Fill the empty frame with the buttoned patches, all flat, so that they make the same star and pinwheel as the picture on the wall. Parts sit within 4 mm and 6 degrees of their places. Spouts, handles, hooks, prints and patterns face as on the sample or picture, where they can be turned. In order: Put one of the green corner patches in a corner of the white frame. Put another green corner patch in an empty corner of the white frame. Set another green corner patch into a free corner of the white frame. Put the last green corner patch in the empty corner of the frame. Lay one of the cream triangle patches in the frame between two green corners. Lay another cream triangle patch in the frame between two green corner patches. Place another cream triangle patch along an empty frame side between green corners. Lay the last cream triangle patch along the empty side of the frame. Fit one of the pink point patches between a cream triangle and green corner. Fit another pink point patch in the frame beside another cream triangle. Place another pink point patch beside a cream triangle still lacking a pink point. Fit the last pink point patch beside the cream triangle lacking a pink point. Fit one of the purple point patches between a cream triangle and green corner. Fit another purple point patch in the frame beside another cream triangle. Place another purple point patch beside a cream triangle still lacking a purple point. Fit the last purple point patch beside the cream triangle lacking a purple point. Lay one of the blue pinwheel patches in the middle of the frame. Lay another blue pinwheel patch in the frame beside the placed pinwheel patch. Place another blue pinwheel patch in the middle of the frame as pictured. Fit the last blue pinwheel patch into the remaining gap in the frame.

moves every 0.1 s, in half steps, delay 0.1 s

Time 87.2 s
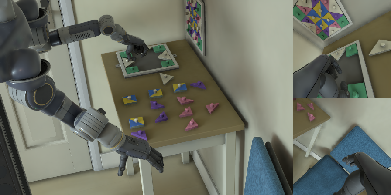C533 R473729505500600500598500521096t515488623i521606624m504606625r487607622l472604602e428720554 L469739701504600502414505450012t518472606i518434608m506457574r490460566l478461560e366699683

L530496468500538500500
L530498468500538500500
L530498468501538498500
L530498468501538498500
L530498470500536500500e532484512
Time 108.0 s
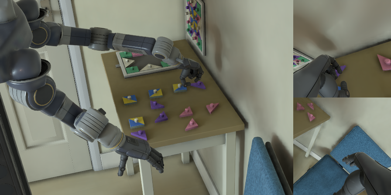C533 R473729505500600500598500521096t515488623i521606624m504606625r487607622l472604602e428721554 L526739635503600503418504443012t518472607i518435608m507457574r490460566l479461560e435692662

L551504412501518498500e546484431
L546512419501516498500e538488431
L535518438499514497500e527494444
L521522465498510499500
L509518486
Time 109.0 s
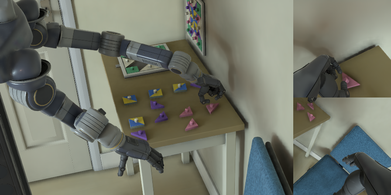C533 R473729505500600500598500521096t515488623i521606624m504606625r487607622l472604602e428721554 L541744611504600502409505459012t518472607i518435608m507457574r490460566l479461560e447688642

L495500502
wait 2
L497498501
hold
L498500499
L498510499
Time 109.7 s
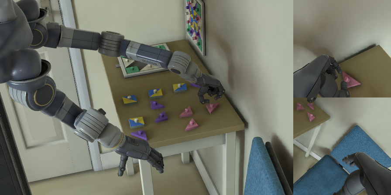C533 R473729505500600500598500521096t515488623i521606624m504606625r487607622l472604602e428721554 L540744611504600502409505459012t518472607i518435608m507457574r490460566l479461560e447689642

L498520499
L498526499
L497524501t500495500i500505500
L497514501
L497506501i501506500
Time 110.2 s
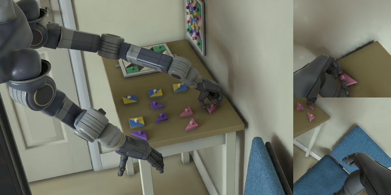C533 R473729505500600500598500521096t515488623i521606624m504606625r487607622l472604602e428721554 L540750611504600502409504459008t518470607i518437608m507457574r490460566l479461560e447691641

Lt500498500
hold
Lt500501499i500502498l500500499
Lm500500498r500500498l500500498
Lt500500499i500503499m500500497r500500497l500500498
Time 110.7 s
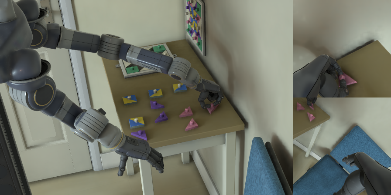C533 R473729505500600500598500521096t515488623i521606624m504606625r487607622l472604602e428721554 L540750611504600502409505459004t518468606i518441608m507457574r490460566l479461559e446691641

Ll500499498
Lm500500498r500499498l500499498
Lt500499500
L498498499
L498492499
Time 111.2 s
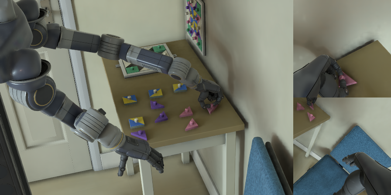C533 R473729505500600500598500521096t515488623i521606624m504606625r487607622l472604602e428721554 L540750611504600502409505459003t518467606i518443608m507457570r490459562l478460556e446691641

L497482503t500499500i500502500
L494466511m499499499
L490456522t500499500
L479454546i500500499e486490550
L468460571t500499499e471494570
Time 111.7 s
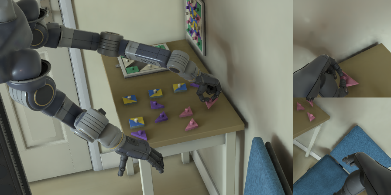C533 R473729505500600500598500521096t515488623i521606624m504606625r487607622l472604602e428721554 L539743614504600502409505459001t518466606i519444608m506456569r490459562l478460556e446690644

L461478592t500499500i500502500e458506576
L456494599t500499500e448514573
L457498601e444514567
L457498601i500502499e440512561
L455500601m500500501e440510555
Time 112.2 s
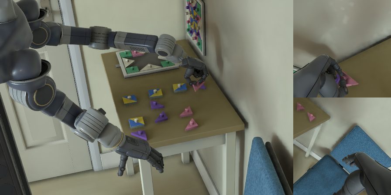C533 R473729505500600500598500521096t515488623i521606624m504606625r487607622l472604602e429721554 L528739640504600502409505459000t518466606i519445608m506456569r490459562l478460556e433691664

L455500601r500500501l501500501e440508549
L457500601m500500502e439506544
L457498601499498502500i500501500r500500501e442504538
L457498601m500500502r500500501l500501501e444502533
L457498601e443500528
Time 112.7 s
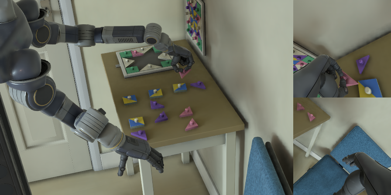C533 R473729505500600500598500521096t515488623i521606624m504606625r487607622l472604602e429721554 L517739668504600502409504458000t518466606i519445608m506456571r490459563l479460557e416694678

L457498601m500500502r500501501e446498525
L455498601l500500501e449496522
L456498599r500500501e455494520
L458498600e460494516
L457498601t500501500e466494513
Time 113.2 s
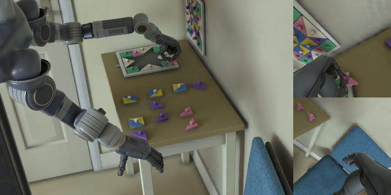C533 R473729505500600500598500521096t515488623i521606624m504606625r487607622l472604602e428721554 L505739697503600502409504458000t518466606i519445608m506457573r490460565l478461558e401693685

L457498601e471492511
L458500600e478490509
L459502596t500499500e485488507
L464508583
L471516564
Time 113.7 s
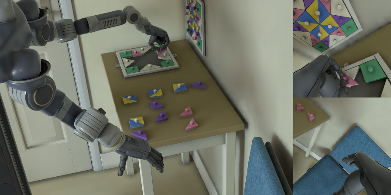C533 R473729505500600500598500521096t515488623i521606624m504606625r487607622l472604602e429721554 L494740724503600501409504458001t518466606i519445608m506457573r490460565l478461559e394691688

L482518538
L490516516
L497508503
L498502499
hold
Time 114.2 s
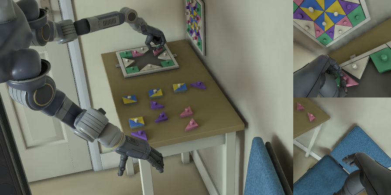C533 R473729505500600500598500521096t515488623i521606624m504606625r487607622l472604602e429721554 L490744732503600501409504458000t518466607i519445608m506457573r490460565l478461559e394691687

hold
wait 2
L499496496
hold
L499496496
hold
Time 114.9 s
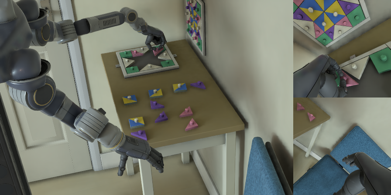C533 R473729505500600500598500521096t515488623i521606624m504606625r487607622l472604602e428721554 L490744732503600502409504458000t518466607i519445608m506457573r490460565l478461559e394691687

hold
L500504500501492498500
L500512500501488498500
L501514498500492500500
L501510498
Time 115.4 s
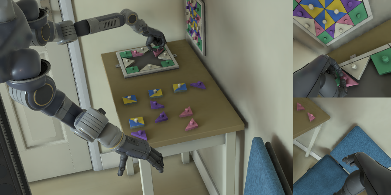C533 R473729505500600500598500521096t515488623i521606624m504606625r487607622l472604602e428721554 L491746732504600502412504453000t518466607i519445608m506457573r490460565l478461559e394692687

L508506503
L512504507
L509504503
L502506501
hold
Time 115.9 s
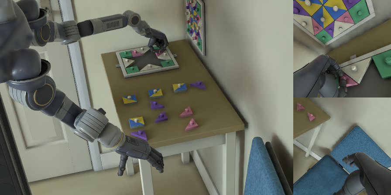C533 R473729505500600500598500521096t515488623i521606624m504606625r487607622l472604602e428721554 L493748733504600502412504453000t518466606i519445608m506457573r490460565l478461559e398692686

L499502497t500501500i500499500
Lt500503500i500498500
Lt500504502i499496500
Lt500505502i499495500
Lt500505500i499493500
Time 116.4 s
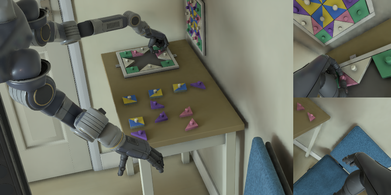C533 R473729505500600500598500521096t515488623i521606624m504606625r487607622l472604602e428721554 L493748733504600502412504453006t518469607i518442608m506456573r490460565l478461559e398693686

Lt500504499m500500501r500500501l500500501
L499492497i500496500
L499482496t500499500
L500470487t500498500
L504458472500496500500e488482510
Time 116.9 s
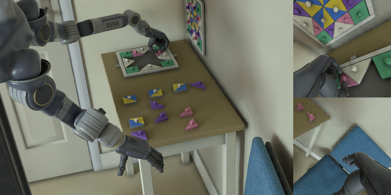C533 R473729505500600500598500521096t515488623i521606624m504606625r487607622l472604602e429721554 L493746732504600502412504453013t518473607i518435608m506456574r490460566l478461560e397692686

L508456450500494500500
L511468423500494500500
L515484405500494500500
L517492400500494500500
L518496396500492500500e512512491
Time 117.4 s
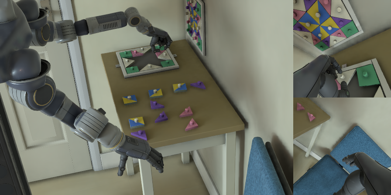C533 R473729505500600500598500521096t515488623i521606624m504606625r487607622l472604602e429721554 L496739714504600502414505448012t518472607i518435608m506456574r490460566l478461560e394691688

L516498395500492500500e519510490
L516500397500492500500e526512488
L516498397500494500500e533512486
L516498397499494502500e538512482
L518498398498492499500e545510480
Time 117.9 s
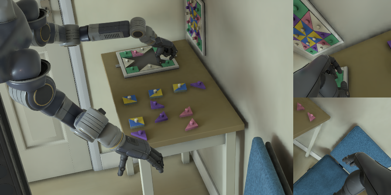C533 R473729505500600500598500521096t515488623i521606624m504606625r487607622l472604602e428721554 L501738686504600503418505443012t518472607i518435608m506456574r490460566l478461560e399695685

L518498398500492500500e549508477
L516500397500494500500e554506473
L516498397500494500500e558504470
L515498399500492500500e562504465
L517498400500492500500e564502457
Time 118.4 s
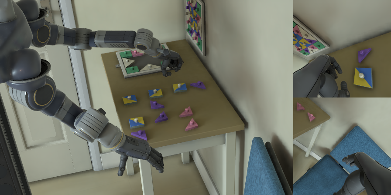C533 R473729505500600500598500521096t515488623i521606624m504606625r487607622l472604602e428721554 L506738659504600503422505437012t518472607i518435608m506456574r490460566l478461560e412697678

L518498398500492500500e564500453
L518498398500494500500e564498446
L517498400500494500500e563496442
L515500399500492500500e561494437
L515500399500492500500e559492432
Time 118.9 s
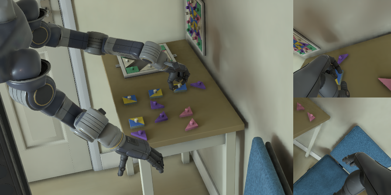C533 R473729505500600500598500521096t515488623i521606624m504606625r487607622l472604602e428720554 L511738631503600503427505432012t518472607i518435608m506456574r490460566l478461560e429697665

L516502402500494500500e554492428
L514512407500494500500e545494427
L511518423500494500500
L507522451
L502518477498498499500
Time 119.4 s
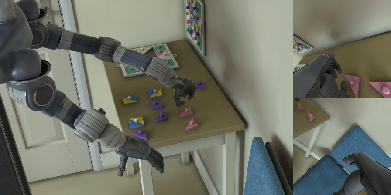C533 R473729505500600500598500521096t515488623i521606624m504606625r487607622l472604602e428721554 L515742607503600504432505427012t518472607i518435608m506456574r490460566l478461560e442696646

L500510494
hold
hold
hold
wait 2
L497500503
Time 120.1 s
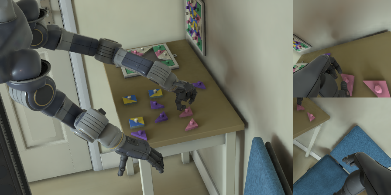C533 R473729505500600500598500521096t515488623i521606624m504606625r487607622l472604602e428721554 L516744605503600503432504427012t518472607i518435608m506456574r490460566l478461560e443696643

hold
hold
hold
L496510501
L496522501
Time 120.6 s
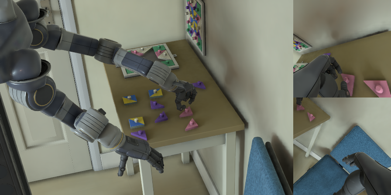C533 R473729505500600500598500521096t515488623i521606624m504606625r487607622l472604602e428721554 L516744606503600503432504427012t518472607i518435608m506456574r490460566l478461560e443697643

L497526501
L498524499t500496500i500505500
L498516499t500495500
Li501506500
L499500502t500497500
